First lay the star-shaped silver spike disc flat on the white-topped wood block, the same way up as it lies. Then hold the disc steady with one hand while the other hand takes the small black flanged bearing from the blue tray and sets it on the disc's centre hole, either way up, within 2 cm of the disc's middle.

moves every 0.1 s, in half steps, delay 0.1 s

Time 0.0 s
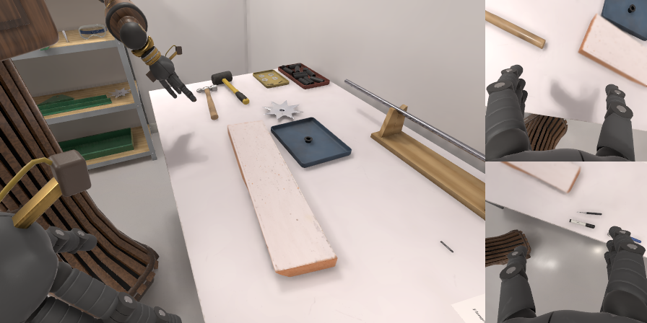C539 R464568281534588534569501428126t500425645i523574647m500574647r477574647e376546303 L445604473549586511550481416126t500576645i523426647m500426647r477426647e376530539

hold
Li500498499r500498499
Li500490495r500490495
Li500486493r500486493
Li500480489r500480489
Li500485491r500485491
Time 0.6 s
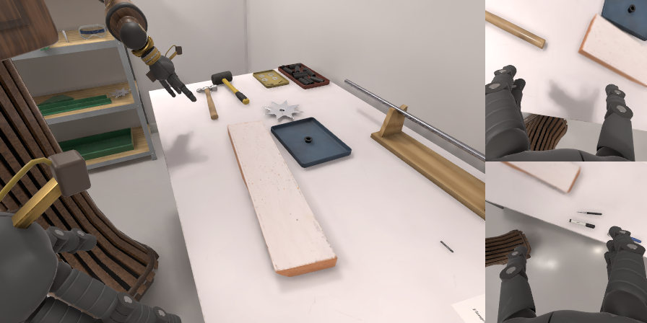C539 R464568281534588534569501428126t500425645i523574647m500574647r477574647e376546303 L445604473549586511550481416126t500576645i523412640m500426647r477412640e376530539

Li500487491r500487491
Li500491493r500491493
hold
Li500497497r500497497
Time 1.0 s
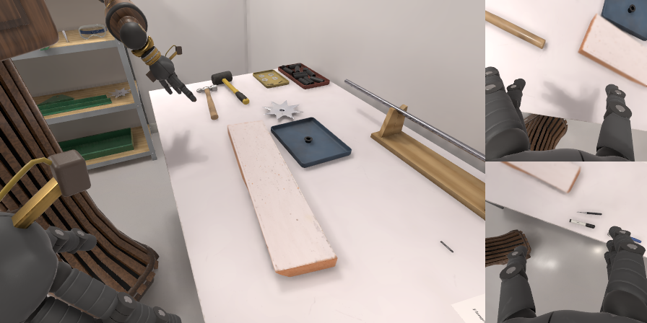C539 R464568281534588534569501428126t500425645i523574647m500574647r477574647e376546303 L445604473549586511550481416126t500576645i523399631m500426647r477399631e376530539

Ri500503499r500503499
Ri500511495r500511495
Ri500517491r500517491 Li500497497r500497497
Ri500521487r500521487
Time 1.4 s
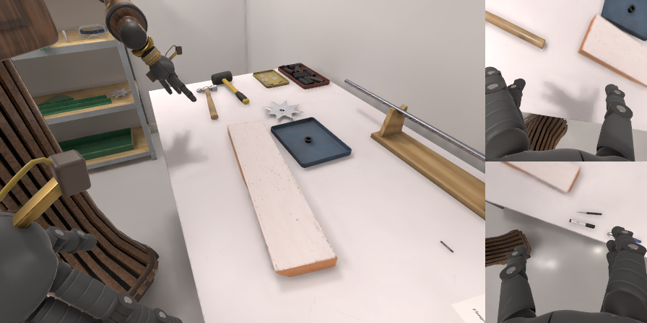C539 R464568281534588534569501428126t500425645i523580644m500574647r477580644e376546303 L445604473549586511550481416126t500576645i523400632m500426647r477400632e376530539

Ri500517489r500517489
Ri500511492r500511492
Ri500507494r500507494
Ri500504496r500504496
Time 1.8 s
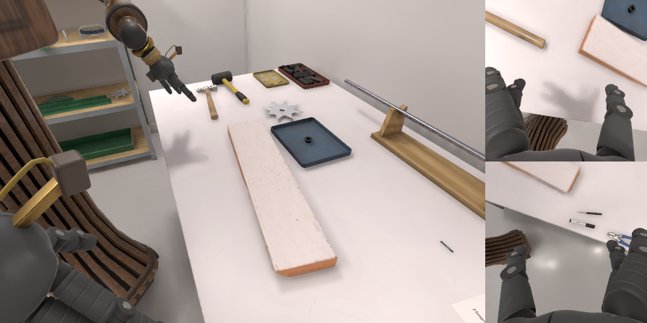C539 R464568281534588534569501428126t500424645i523600632m500574647r477600632e376546303 L445604473549586511550481416126t500576645i523400631m500426647r477400631e376530539

Rt500501500m500499500 Lt500499500i500498498m500501500r500498498
R501500504501500497500t500509500m500491500 L503500503497494499500t500495500m500505500
R504498513504500494500t500512500m500488500 L511502507493484498500m500505500
R512500523508500491500t500511500m500489500 L523506512488472496500m500503500
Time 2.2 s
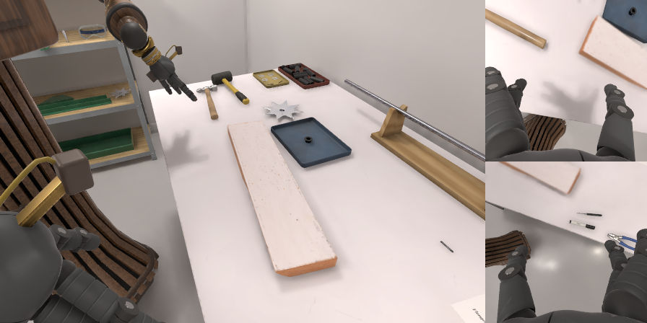C539 R465568282535587534570501428121t500429646i523602629m500568647r477602629e376547303 L446605474550586511554480418126t500573645i523400632m500429647r477400632e376530539

R522506529511502488500t500509499m500490499 L537510515484460495500t500494502i500498498m500510503r500498498
R530508539512502486500t500507499m500490499 L549512520479446492500t500499500i500497497m500501500r500497497
R536506551512500486500t500506500m500496500 L557512526473434488500t500495502i500498498m500509502r500498498
R538506559512500486500t500507500m500496500 L558512529468428485500t500491502i500501501m500515502r500501501
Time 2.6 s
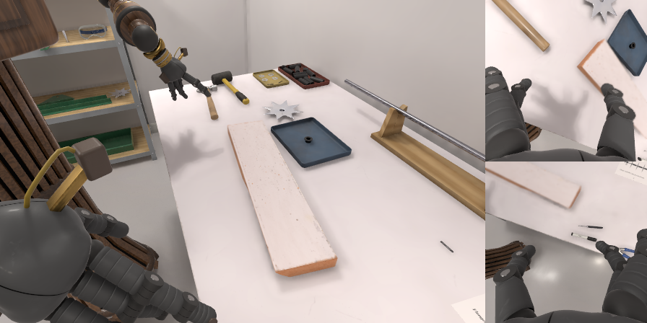C539 R470569289543581541569500428097t500440645i523602629m500554646r477602629e375549306 L455607478549585516576466445116t500569646i523401632m500435648r477401632e378533537

R540506563511502484500t500499501m500493501 L559510531468426485500t500499500i500497497m500501500r500497497
R540506563511502484500t500507502i500499502m500480500r500499502 L559506531467426483500t500503498m500492498
R541506562514500485500t500503500i500501500m500499500r500501500 L556504530467426483500m500488497
R539506555514500485500t500503499m500504500 L556502528467428483500i500497498r500497498
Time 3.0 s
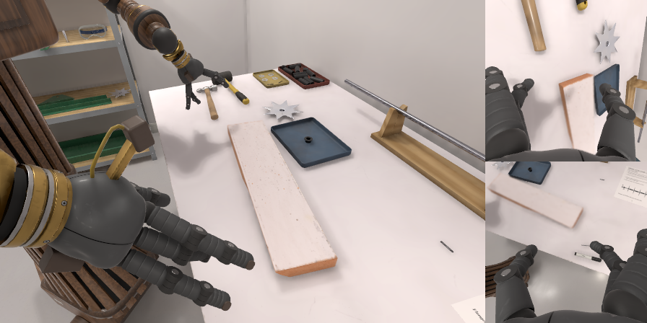C539 R479570303552571548568499427082t500444646i523603629m500543647r477603629e376553313 L468609485548585523586450503112t500567646i523402633m500437648r477402633e384537534

R532506546510502486500t500501499m500510500 L556502528468428481500t500502499
R525504538509502489500 L553500527468426481500i500496496r500496496
R518502530509500489500 L550498526467426481500i500497497r500497497
R511502520508500491500 L552494525466428480500
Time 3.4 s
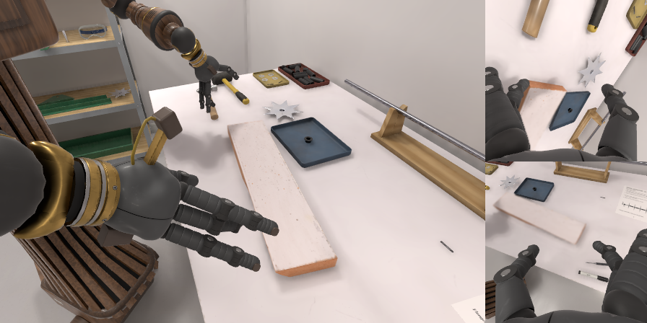C539 R486571313558562553568499427088t500446645i523603629m500552647r477603629e378556319 L480609491545585528561447560119t500569645i523399631m500432647r477399631e390541530

R506502513506500494500 L552494525468428479500
R504500505 L550492524468428479500
R499498503501500497500 L545492523465428478500
R501498502 L545492523465428478500
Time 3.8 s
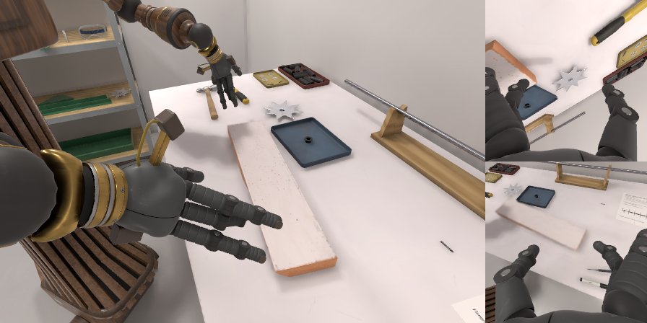C539 R487572315561558555568499426089t500446645i523603629m500552647r477603629e377556321 L491608496542585531510462592120t500570645i523398629m500432647r477398629e396544527

L545490523468428479500
L544490519468428479500
L544488517466428480500
L541486516466430480500
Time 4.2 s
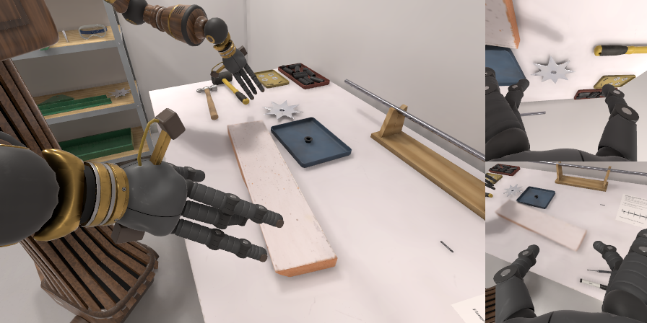C539 R488572316561557555568498426089t500446645i523603629m500552647r477603629e377557321 L501606501539587532454488588120t500570645i523398629m500432647r477398629e403545523

L539486517468430479500
L539486515467428481500
L540484512467428481500
L540484512467428481500
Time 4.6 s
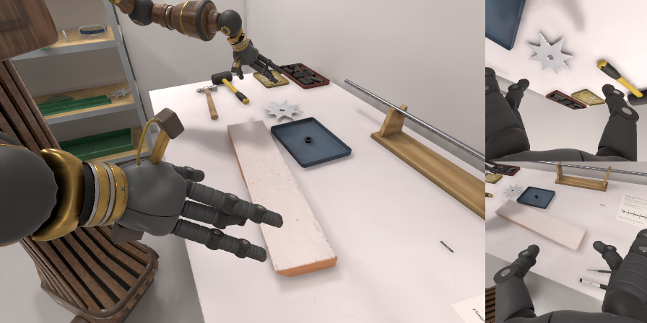C539 R488571316561557555568498426089t500446645i523603629m500552647r477603629e377557321 L511603505534589529412520544120t500570645i523398629m500432647r477398629e411545519

L537484511467428481500
L535482510467426483500
L532482508467426483500
L534482508467428483500
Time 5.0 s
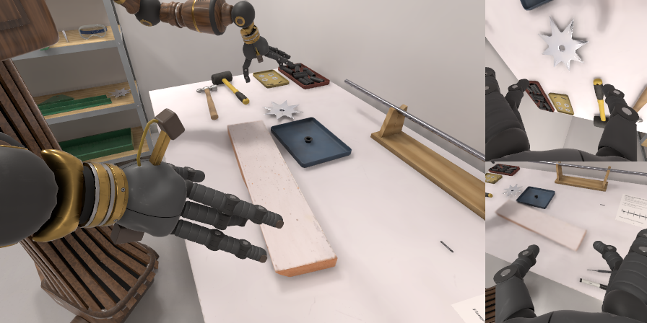C539 R488572315561557555568498426089t500446645i523603629m500552647r477603629e377557321 L519600507531592525406534491120t500570645i523398629m500432647r477398629e417545516

L530480507468428485500
R498498501 L529478505466426486500
R499500498 L532480500467426488500
R501500497 L533480498467426490500
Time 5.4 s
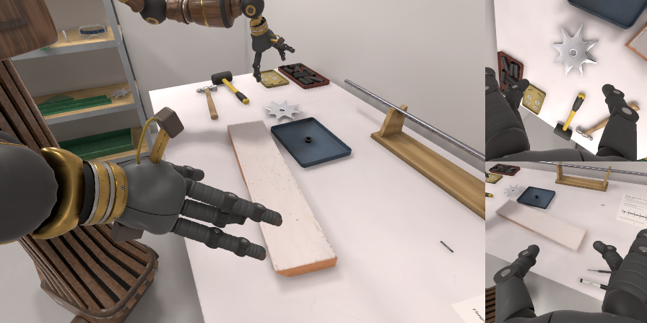C539 R487571316561557555568498426089t500446645i523603629m500552647r477603629e377557321 L525596509529594518432534435120t500570645i523398629m500432647r477398629e423543512

L532480496465426490500
L527478500468432492500
L521480499473442494500
L515482501480454496500
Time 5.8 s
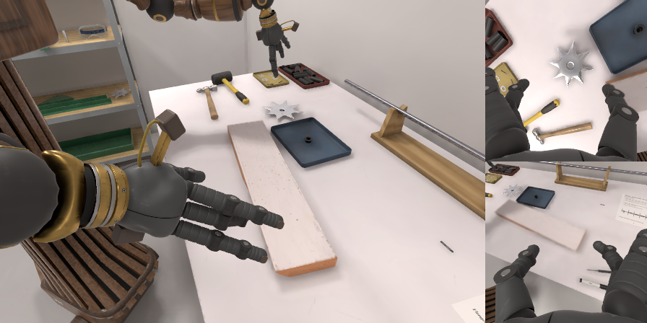C539 R488572316561557555568498426089t500446645i523603629m500552647r477603629e377557321 L533591507528596509483514402120t500570645i523398629m500432647r477398629e431540508

L510488499482464497500
R498500501 L506490500487474498500
L504492501493484498500
L501496504497490499500
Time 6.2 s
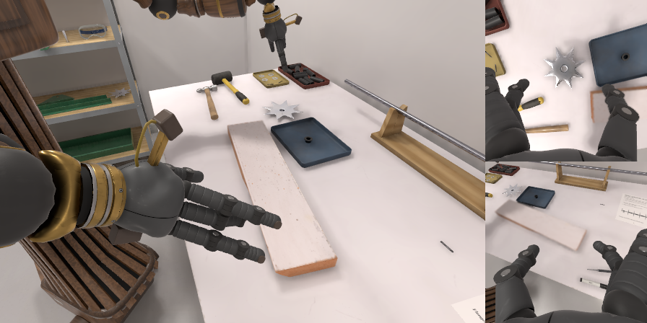C539 R487572315561557555568498426089t500446645i523603629m500552647r477603629e377557321 L534589507528596505503504400120t500570645i523398629m500432647r477398629e433539507

L499500503498496501500
hold
L500498500
hold
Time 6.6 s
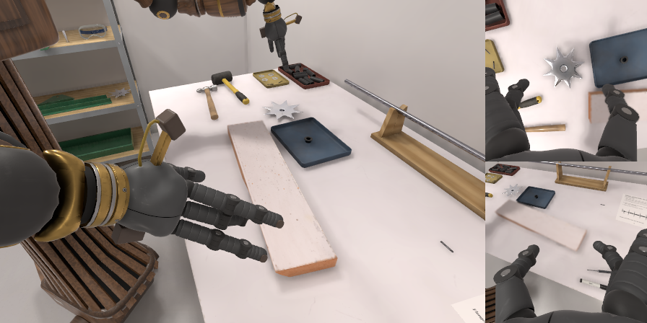C539 R488572316561557555568498426089t500446645i523603629m500552647r477603629e377557321 L535589507527596504506503400120t500570645i523398629m500432647r477398629e433538507

hold
R497498499 L499500498
R497498499 L499500496
R497498499 L499498498
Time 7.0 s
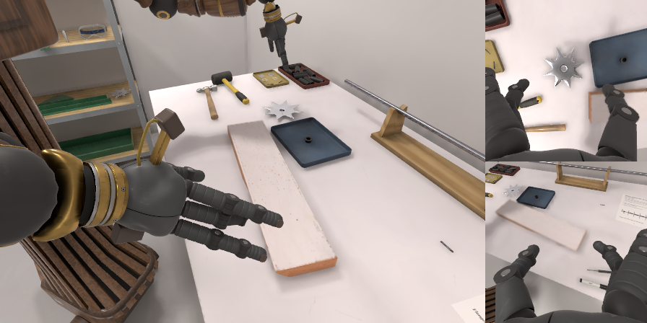C539 R488571316561557555568498426089t500446645i523603629m500552647r477603629e377557321 L535589507527596504506503400120t500570645i523398629m500432647r477398629e433538507

hold
hold
R498500501
R498504501 L500502500
R500512500e500512500 L500512500e500514500
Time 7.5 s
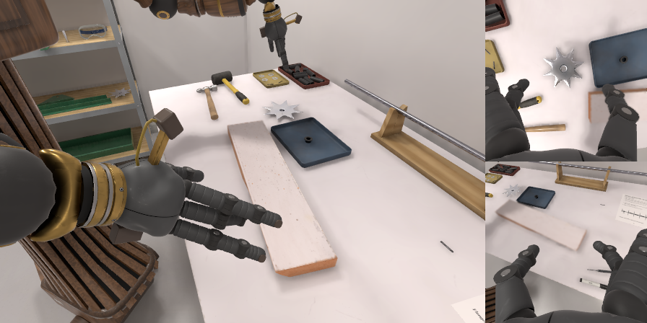C539 R487572315561557555568498426089t500446645i523603629m500552647r477603629e377557321 L535589507527596504506503400120t500570645i523398629m500432647r477398629e433538507

R500524500e502526499 L498524501e500528500
R500536500e500538500 L498536501e500538500
R497544503e498542501 L497544503e498542501
R498550501e498542501 L498552501e499546496
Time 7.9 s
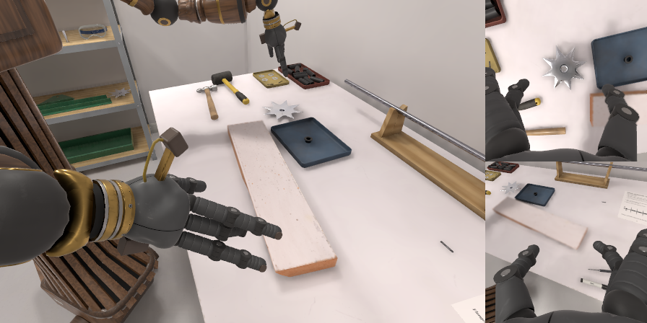C539 R488578316561557555568498427089t500446645i523603629m500552647r477603629e377562321 L534596507527596505506503400120t500570645i523398629m500432647r477398629e433544507

R499546498e499540498 L503546495e502544493
R501540496e499540498 L504540494e503542495
R499540498e499540498 L501538497e501542497
R498540501e500540500 L498540501e500542500
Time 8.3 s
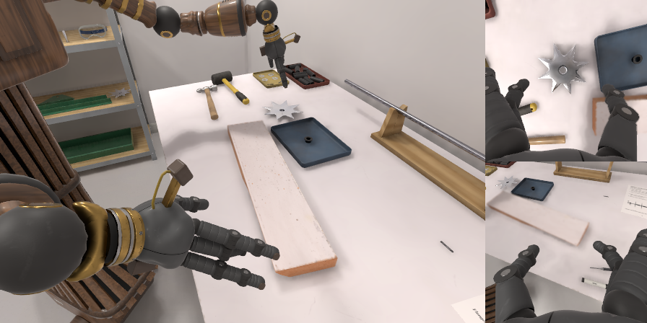C539 R488589315561557555568498426089t500446645i523603629m500552647r477603629e376571321 L535606507527596504506503400120t500570645i523398629m500432647r477398629e433553506

R499536503e500540500 L499536503e500540500
R499538503e500540500 L499540503e498540501
R501536502e503538501 L497538503e497538503
R500536500e502538499 L498536501e499538503
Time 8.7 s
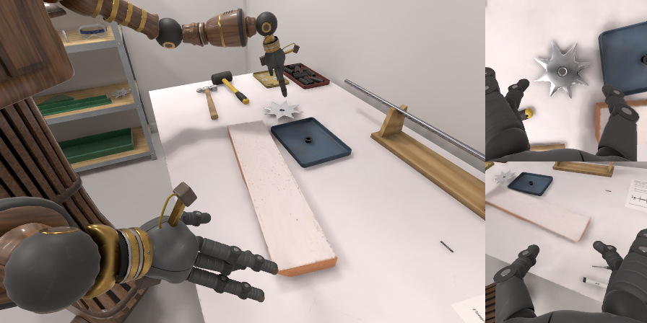C539 R487597316561557555568498426089t500446645i523603629m500552647r477603629e376580321 L535615507527596504506503400120t500570645i523398629m500432647r477398629e433562506

R500538500e500540500 L500536500e500540500
R498540501e500542500 L500538500e500542500
R498538501e500542500 L498538501e500542500
R498536501e502540499 L498536501e501540502
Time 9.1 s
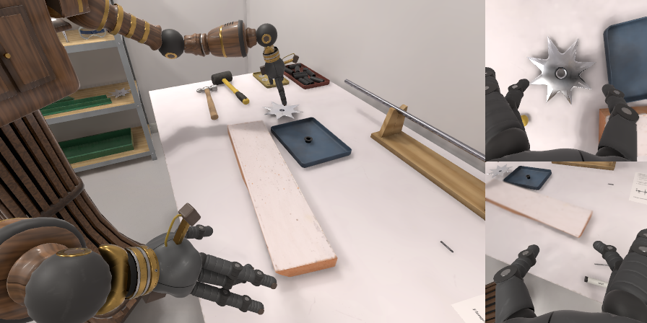C539 R487607315561557555568498426089t500446645i523603629m500552647r477603629e376591321 L535625507527596504505503400120t500570645i523398629m500432647r477398629e433573506

R501528502e504538499 L499528503e499536504
R503516501e504524501 L499516503e499524504
hold
hold
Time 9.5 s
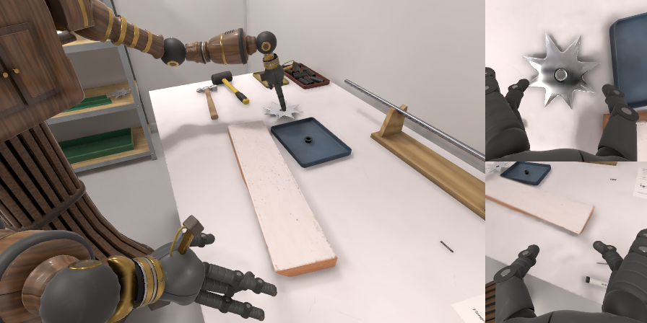C539 R488611316561557555568498426089t500446645i523603629m500552647r477603629e377597321 L535629507527596504506503400120t500570645i523398629m500432647r477398629e433578507

L498500501
hold
R499502498 L501502497
L502504499
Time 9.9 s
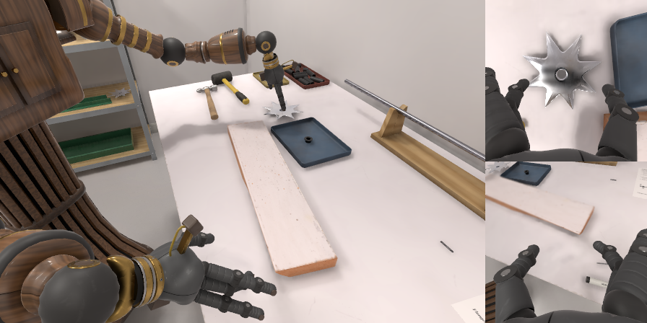C539 R488611315561557555568498426089t500446645i523603629m500552647r477603629e377597321 L535629507527596504506503400120t500570645i523398629m500432647r477398629e433578507

L502510506
L504520511
R499500503 L504532518
R497498503 L503536516
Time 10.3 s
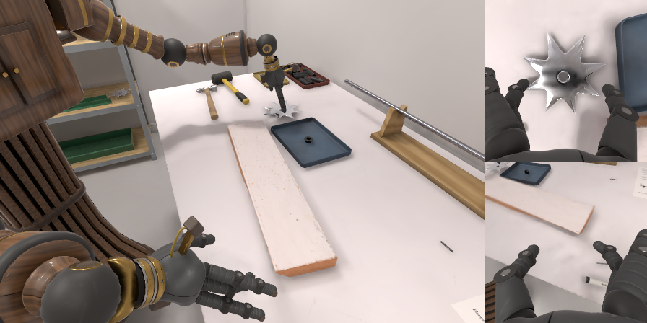C539 R488612316561557555568498427089t500446645i523603629m500552647r477603629e377597321 L535633509527596504506503400120t500570645i523398629m500432647r477398629e433579506

R498498501 L504536507
R501500496 L506532498
L503524497
R499500498 L499514498
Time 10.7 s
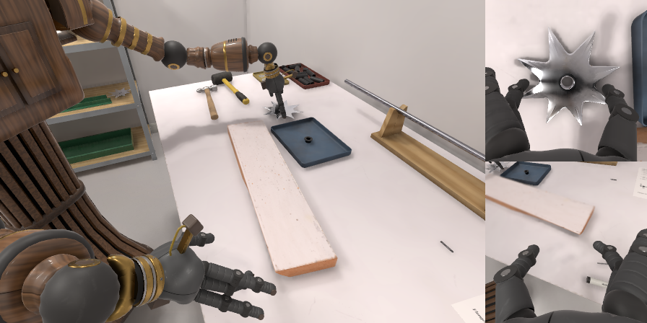C539 R487611316561557555568498426089t500446645i523603629m500552647r477603629e377597321 L536640510527596504506503400120t500570645i523398629m500432647r477398629e434580503

L498506501
hold
hold
hold
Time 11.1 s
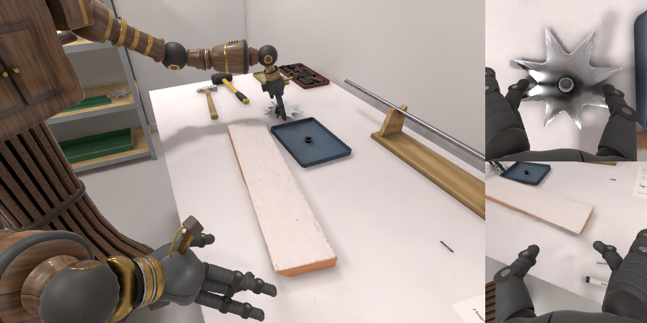C539 R487612315561557555568498426089t500446645i523603629m500552647r477603629e377597321 L536642510527596504505503400120t500570645i523398629m500432647r477398629e435581502

R499498503 L497498503
L497498505500500500500
L498502507
L497504509
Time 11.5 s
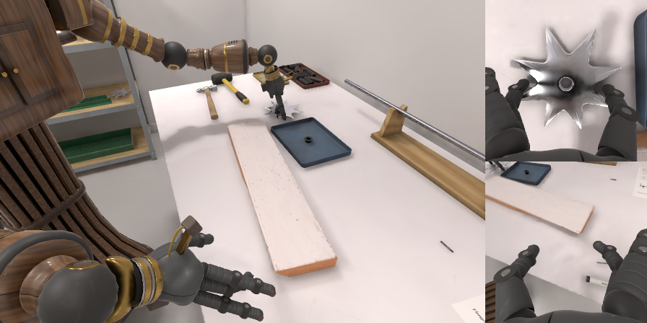C539 R487611315561557555568498426089t500446645i523603629m500552647r477603629e377597321 L536641510527596504505503400120t500570645i523398629m500432647r477398629e435581502

R500500500 L498504507
L499506503
L500508500
L501510497
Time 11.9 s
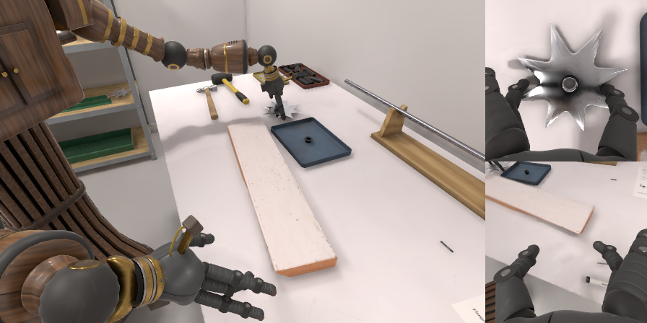C539 R487611316561557555568498426089t500446645i523603629m500552647r477603629e377597321 L536642512528596504505503400120t500570645i523398629m500432647r477398629e434580503

L501512497
R503500501 L500500500t500499501
hold
hold
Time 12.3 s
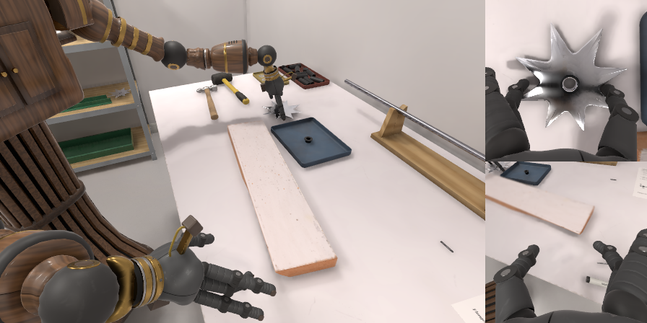C539 R487611316561557555568498426089t500446645i523603629m500552647r477603629e377597321 L536642512527596503505502400120t500570645i523398629m500432647r477398629e435580503

hold
hold
hold
L499502498t500491500m500508500
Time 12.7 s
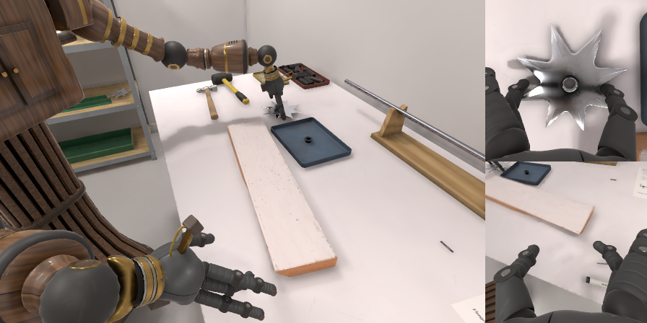C539 R487611316561557555568498426089t500446645i523603629m500552647r477603629e377597321 L536642512527596504505502400120t500570645i523398629m500432647r477398629e435580503

Lt500488500m500512500
Lt500488500m500512500
Lt500490500m500511500
Lt500497501m500501500
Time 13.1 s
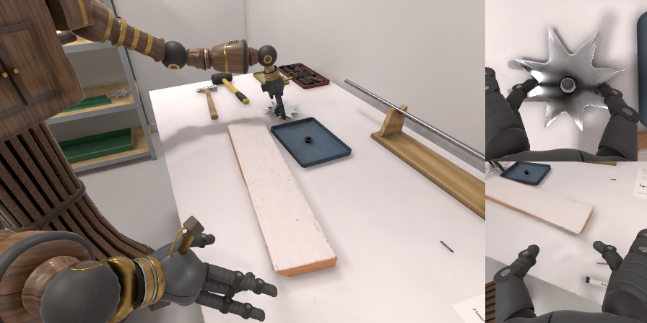C539 R488612315561557555568498426089t500446645i523603629m500552647r477603629e377597321 L536642511527596504505502400103t500563644i523398629m500443647r477398629e435580503

Lt500498502i500502502m500507501r500502502
R500500500 L501502502t500492503i500506505m500514501r500506505
R501502496 L503502497t500488503m500520501
Li500506505m500517500r500506505
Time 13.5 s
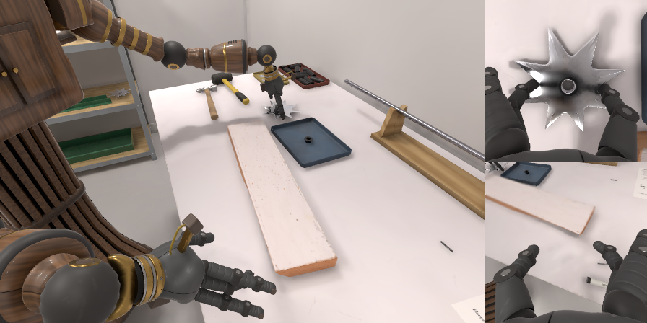C539 R487611316561557555568498426089t500446645i523603629m500552647r477603629e377597321 L535642512527596504505502400098t500563646i523401632m500448647r477401632e434580503

Lt500483501i500506505m500521499r500506505
R501498502 L499498498t500485501i500507505r500507505
L499488498i500507505r500507505
L498468501i500507504m500522499r500507504
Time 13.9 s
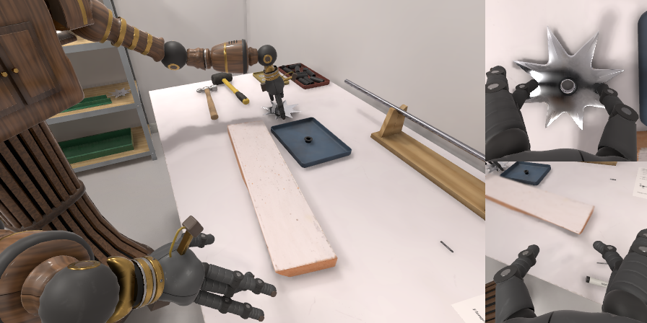C539 R488612315561557555568498426089t500446645i523603629m500552647r477603629e377597321 L536641511527596504505503400095t500561646i523409638m500448647r477409638e434580503

R499498503 L497444499t500486501i500507504r500507504
L497426484
L495416459i500506503r500506503
L494424430500504500500
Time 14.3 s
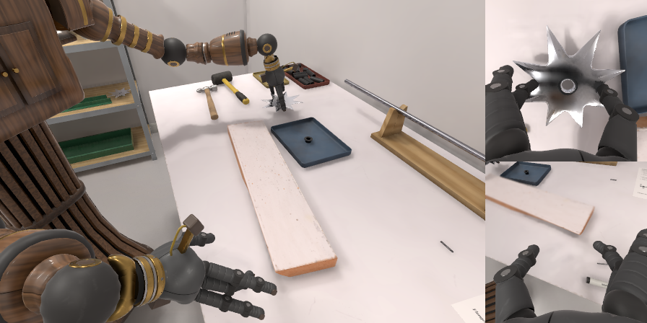C539 R487611316561557555568498426089t500446645i523603629m500552647r477603629e377597321 L535627507527596504505503400095t500561646i523416642m500448647r477416642e434578506

R499502498 L493440401500512500500i500505502r500505502
L490456379500518500500i500504502r500505502
L487468372500520500500
L485476372500520500500
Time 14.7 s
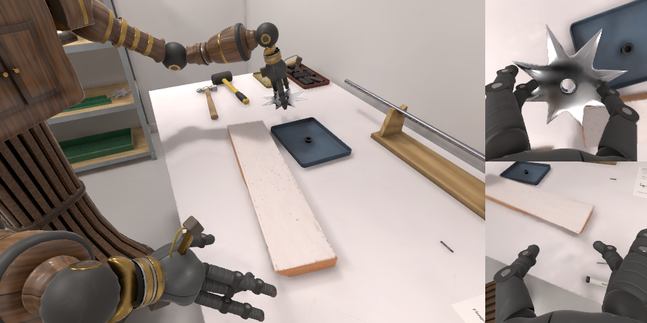C539 R487612315561557555567498426089t500446645i523603629m500552647r477603629e377597321 L534618486528596502495504400095t500561645i523421644m500448647r477420644e435581501

R501498502 L486482374498522501500
L488486373498524501500
L490488373500522500500
L487490372500522500500
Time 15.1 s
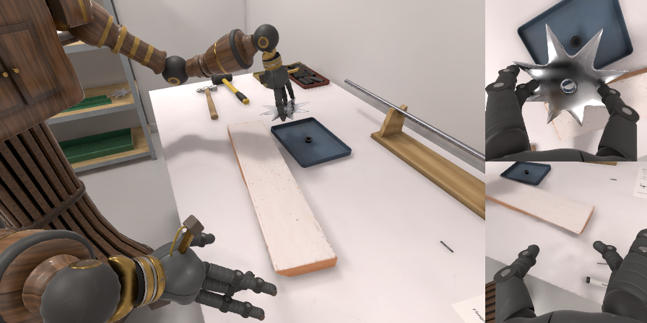C539 R488612316561557555568498426089t500446645i523603629m500552647r477603629e377597321 L531614458528596497479503402095t500561645i523422645m500449647r477421644e438588485

L487492370498524501500
L489494369498524501500
L489496369500522500500
L489496369500522500500
